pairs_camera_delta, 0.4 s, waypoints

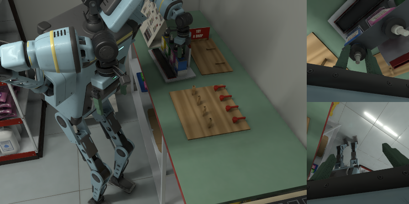R -137 -4 999, 1 75 67, -56 56 -62, 110. L 160 -274 1716, 0 74 67, 55 -56 62, 35. Base. Camera 1091, 0 -75 -67

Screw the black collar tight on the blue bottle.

R: position x=+0 y=+0 z=+0 | L: position x=+0 y=+1 z=+0 grip=+13
